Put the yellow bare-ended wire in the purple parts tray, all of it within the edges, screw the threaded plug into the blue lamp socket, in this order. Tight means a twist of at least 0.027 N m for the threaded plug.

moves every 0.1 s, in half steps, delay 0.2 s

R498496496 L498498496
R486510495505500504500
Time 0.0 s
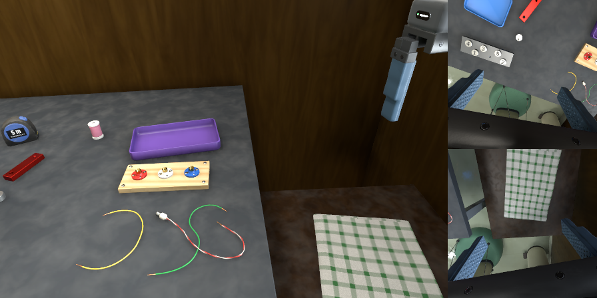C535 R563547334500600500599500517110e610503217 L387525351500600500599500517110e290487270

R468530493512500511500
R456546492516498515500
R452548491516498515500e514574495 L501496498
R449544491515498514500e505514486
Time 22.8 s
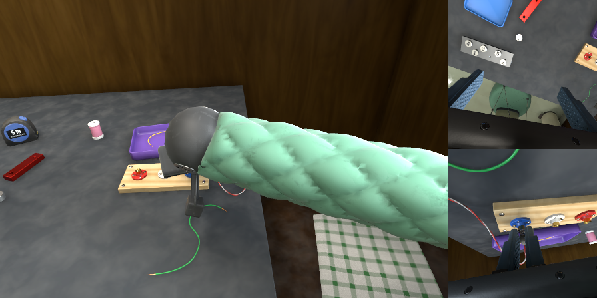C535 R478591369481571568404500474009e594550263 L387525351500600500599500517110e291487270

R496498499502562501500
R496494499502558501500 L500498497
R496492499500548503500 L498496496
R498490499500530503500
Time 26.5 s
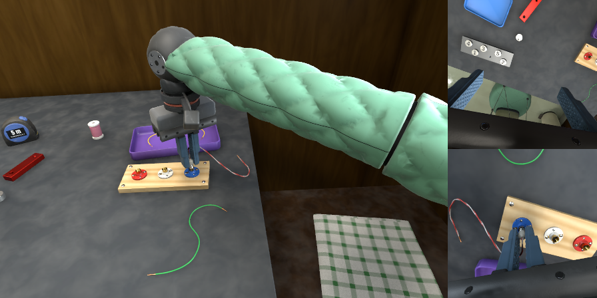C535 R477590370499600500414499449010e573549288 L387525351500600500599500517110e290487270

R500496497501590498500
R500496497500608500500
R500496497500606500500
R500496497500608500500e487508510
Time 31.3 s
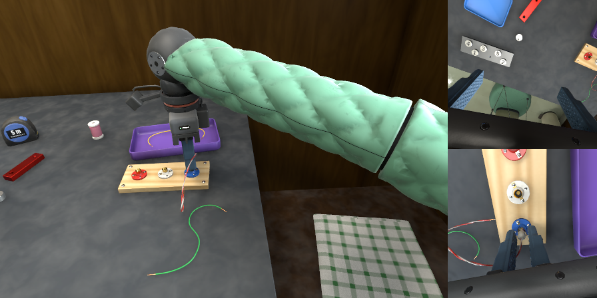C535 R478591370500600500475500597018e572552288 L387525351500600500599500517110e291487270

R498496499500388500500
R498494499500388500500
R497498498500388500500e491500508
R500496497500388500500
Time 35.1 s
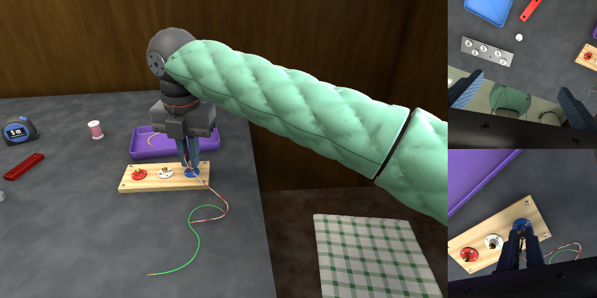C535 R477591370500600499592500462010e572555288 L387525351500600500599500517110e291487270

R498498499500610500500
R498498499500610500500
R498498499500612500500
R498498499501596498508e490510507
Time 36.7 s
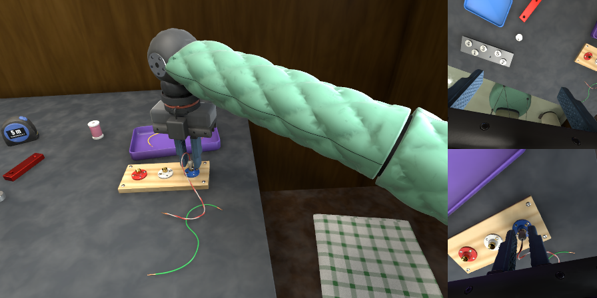C535 R478591370500600500599500486018e572554288 L387525351500600500599500517110e291487270

R500496497500390500500e491496508
R500496497500390500500
R498496499500386500500
R498496499501388498500e491498508
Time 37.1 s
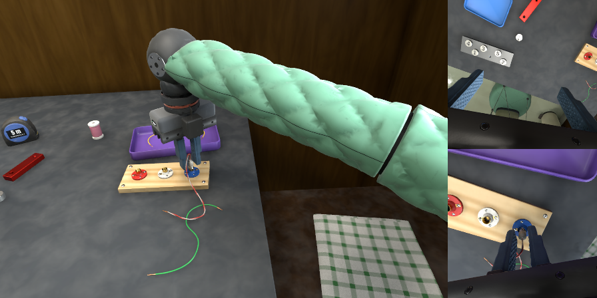C535 R477591370500600500578500563018e572553288 L387525351500600500599500517110e291487270

R500496497501390498500
R500496497500390500500
R500498497500390500500e491498508
R498496499500386500500
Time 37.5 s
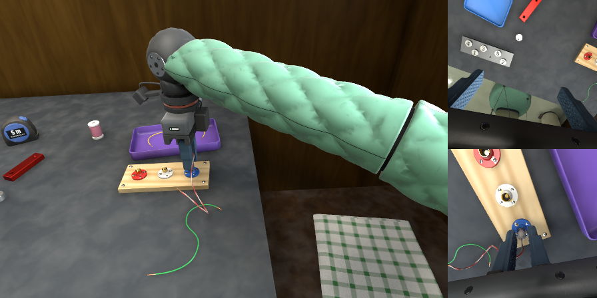C535 R478591370500600500505500600018e572552288 L387525351500600500599500517110e291487270

R498494499500388500500
R497496498500388500500e491498508
R500498497501388498500
R500496497501388498500
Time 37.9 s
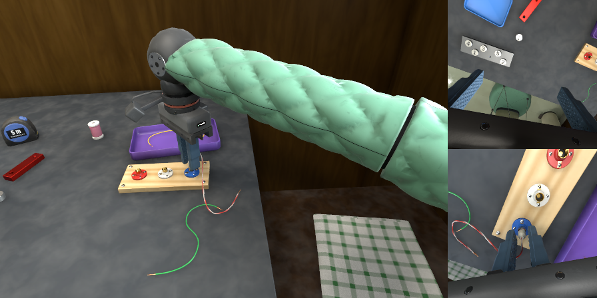C535 R478591370500600500430500572018e573551288 L387525351500600500599500517110e291487270

R498496499500386500500
R497496498500396500500e492498507
R498498496500436500500
R500496497
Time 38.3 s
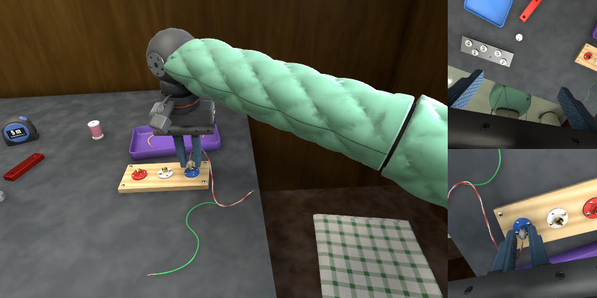C535 R478591370500600500400500495018e573550288 L387525351500600500599500517110e291487270

R498496499
R498496499500500500491
hold
hold
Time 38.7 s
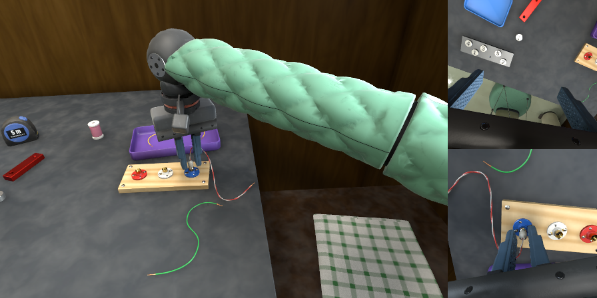C535 R478591370500600500405500467018e573549288 L387525351500600500599500517110e290487270

hold
hold
hold
hold
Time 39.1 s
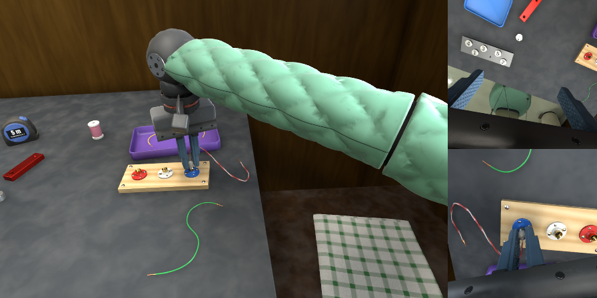C535 R477591370500600500406500467010e573549288 L387525351500600500599500517110e290487270

R498496499500546500500
R498496499500592500500
R500496497500612500500e494508505
R500496497501612498500
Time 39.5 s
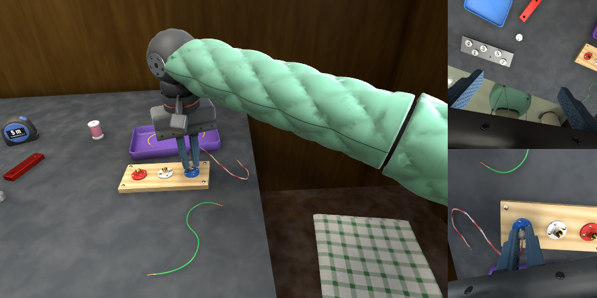C535 R477591370500600500402500479010e573549288 L387525351500600500599500517110e291487270

R498496499501610498500
R498496499500612500500
R498496499500612500500e492504507
R498496499500610500500
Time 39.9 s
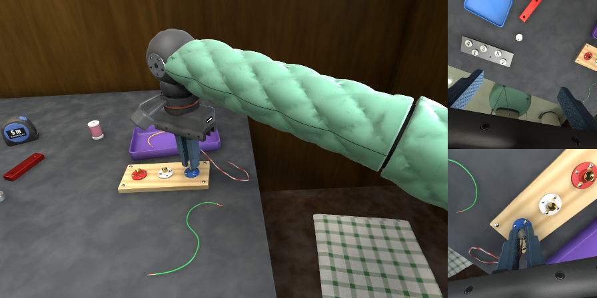C535 R478591370500600500419500558010e573550288 L387525351500600500599500517110e291487270

R498496499500612500500
R498496499501614498500
R498496499501612498500
R498496499502612501500e490510507
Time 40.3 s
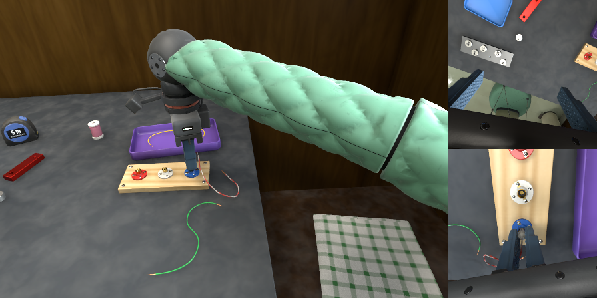C535 R478591370500600500488500599010e573551288 L387525351500600500599500517110e291488270

R498496499502612501500
R498496499500612500500
R498496499500612500500e488510509
R498496499500614500500
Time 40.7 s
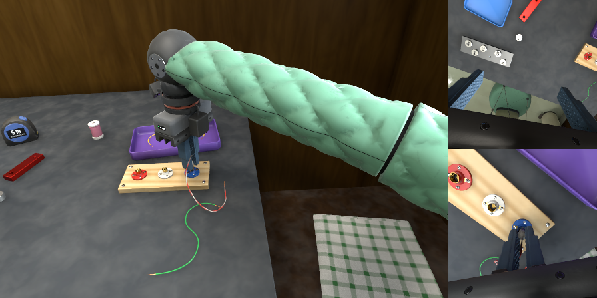C535 R478591370500600500565500576010e572553288 L387525351500600500599500517110e291487270

R500496500502614501500
R500496500503614500500e488510509
R500496500501612498500
R500496500500610500500e488508509
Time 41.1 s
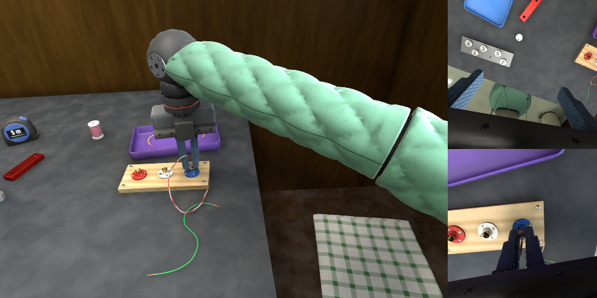C535 R478591370500600500600500503010e572555288 L387525351500600500599500517110e291487270

R500496500502612501500
R500496500502612501500
R500496500500610500500e490512507
R500496500501612498500
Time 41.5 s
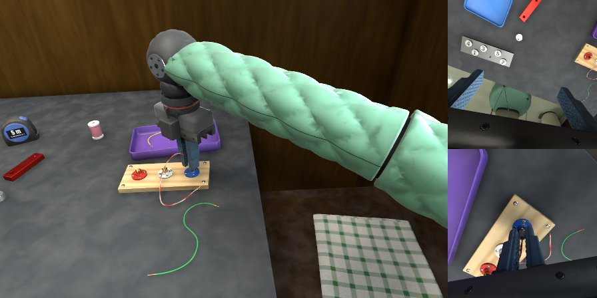C535 R477591370500600500569500427010e572556288 L387525351500600500599500517110e291487270

R500496500501612498500
R498496499501598498508e488508509
R498496499500520500500
R498496499500438500500
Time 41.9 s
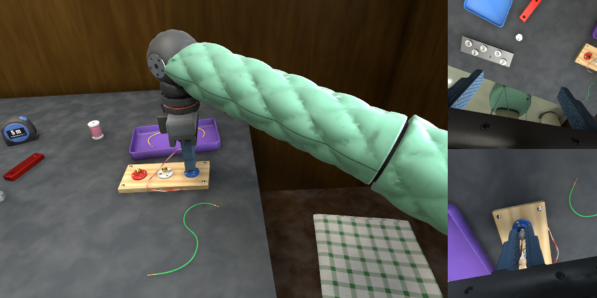C535 R477592370500600500493500400010e571558288 L387525351500600500599500517110e291487270

R500496497500396500500
R500496497503388500500e496492505
R498496499502386501500
R497496498500386500500
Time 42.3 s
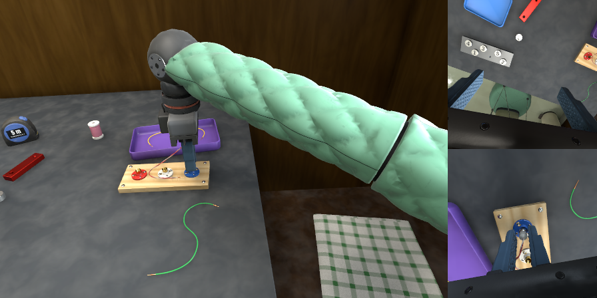C535 R478591370500600500516500401018e571557288 L387525351500600500599500517110e291487270

R498496496500388500500
R500496497501386498500e491496508
R498496499501390498500
R498496499500388500500
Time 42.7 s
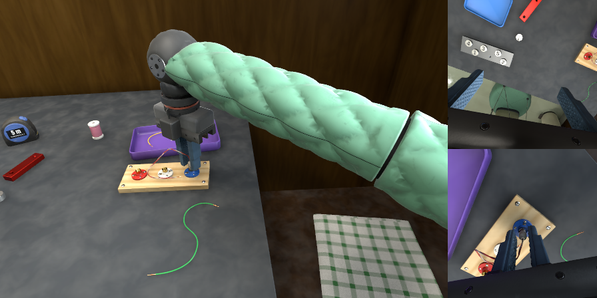C535 R478591370500600500585500447018e572555288 L387525351500600500599500517110e290487270

R500496497498388499500e491498508
R500496497500388500500
R498496499500388500500
R498496499500388500500e491498508
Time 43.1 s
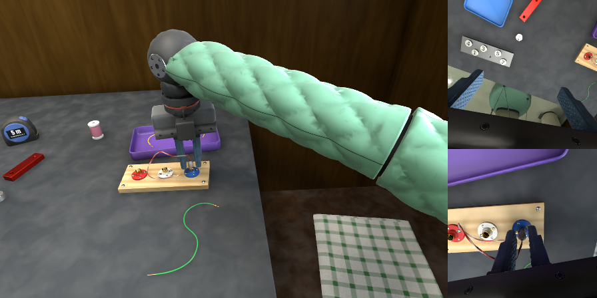C535 R478591370500600500596500526018e572554288 L387525351500600500599500517110e290487270

R498496499501388498500
R500494497501390498500
R498496496500390500500e491498508
R500496497500386500500
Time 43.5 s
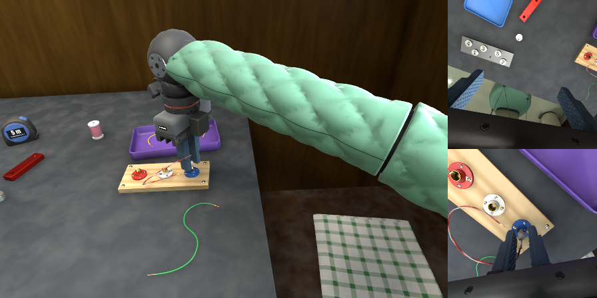C535 R478591370500600500544500590018e572552288 L387525351500600500599500517110e291487270

R500498497500386500500
R498496499500394500500e491498508
R498496499500422500500
R498494499501448498500
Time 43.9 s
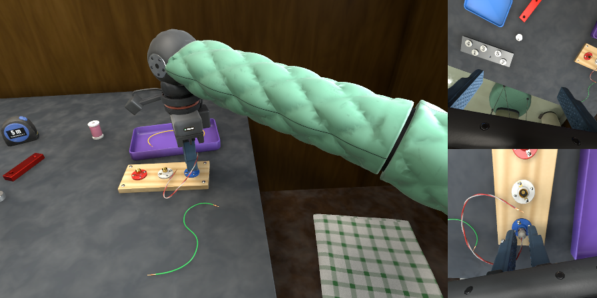C535 R478591370500600500463500593018e573551288 L387525351500600500599500517110e291487270

R498496496500460500500
R498496496500464500500
R500498497500464500500
R498498499500460500500
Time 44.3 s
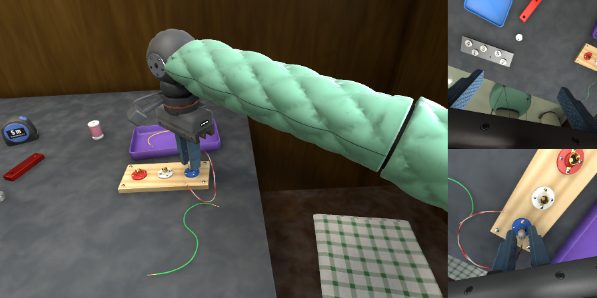C535 R478591370500600500426500567018e573550288 L387525351500600500599500517110e291487270

R498496499500436500500e491498508
R498496499500408500500
R500496497502392501500
R498496496502394501500
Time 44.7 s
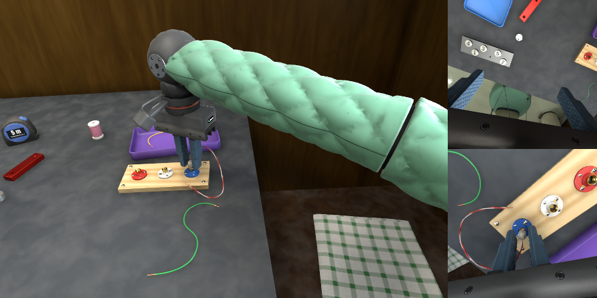C535 R478592370500600500407500537018e573550288 L387525351500600500599500517110e291487270

R498496499500428500500e491498508
R497496498500472500500
R498496499501494498500
R500496497501500498491
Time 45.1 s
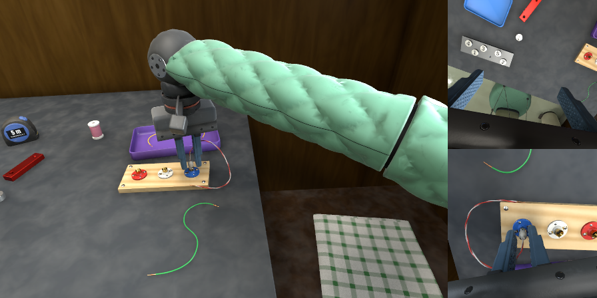C535 R478592370500600500405500469018e573549288 L387525351500600500599500517110e291487270

hold
hold
hold
hold
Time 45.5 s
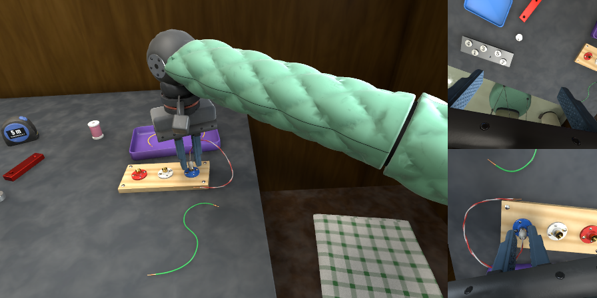C535 R478591370500600500406500467017e573549288 L387525351500600500599500517110e291487270

hold
R498496499500546500500
R498496499500592500500
R498496499500610500500
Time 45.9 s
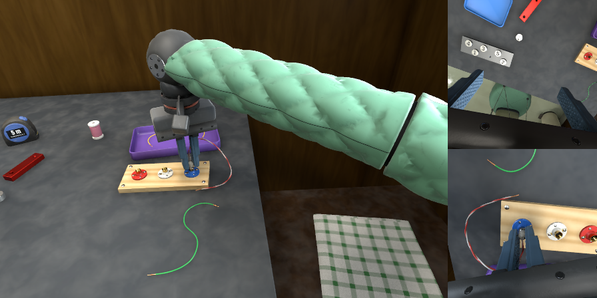C535 R477591370500600500404500471010e573549288 L387525351500600500599500517110e291487270

R498496499500610500500e494504505
R498496499500610500500
R498496499500614500500
R498496499500614500500
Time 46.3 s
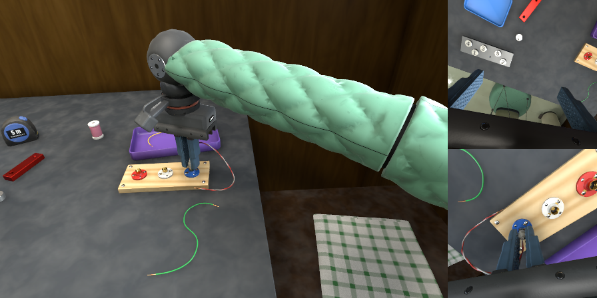C535 R478591370500600500413500549010e573550288 L387525351500600500599500517110e291487270

R498496499501610498500
R498496499501612498500e492504507
R498496499502614501500
R498496499502612501500
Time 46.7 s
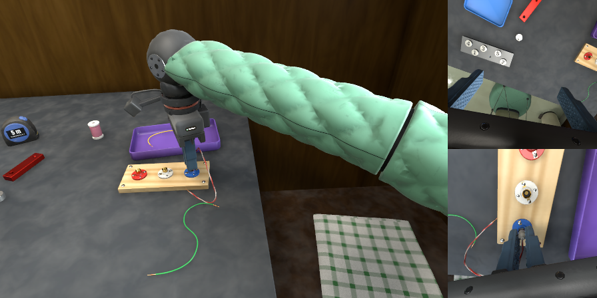C535 R478592370500600500477500597010e572552288 L387525351500600500599500517110e291487270

R498496499500612500500
R498496499500612500500e488510509
R498496499500612500500
R498496499500612500500
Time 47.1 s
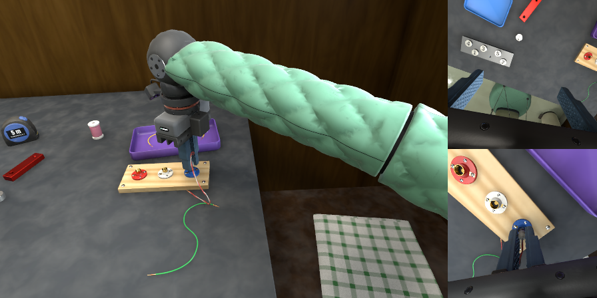C535 R478592370500600500557500582010e572553288 L387525351500600500599500517110e291488270

R500496500500614500500e490510507
R500496500502614501500
R500496500503612500500
R500496500501612498500e488512509
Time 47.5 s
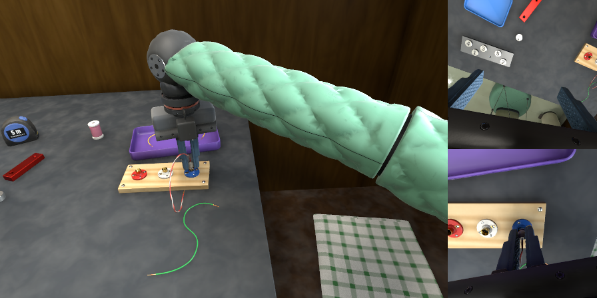C535 R478592370500600499599500513010e572554288 L387525351500600500599500517110e291487270

R498496499500610500500
R498496499502612501500e488508509
R500496500502612501500
R500496500500612500500
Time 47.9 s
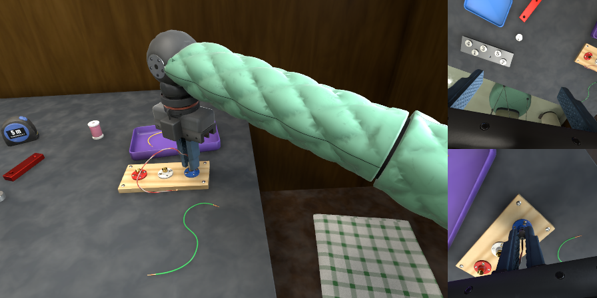C535 R477592370500600500576500435010e572555288 L387525351500600500599500517110e291487270

R500496500500612500500e490512507
R498496499501614498500
R498496499501596498508
R498496499501522498500
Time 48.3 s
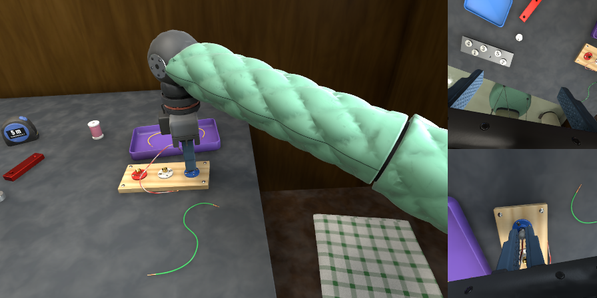C535 R478592370500600500504500400010e571557288 L387525351500600500599500517110e291487270

R498496499500440500500e492498507
R498496499500400500500
R500496497502394501500
R498498496500392500500e496496505
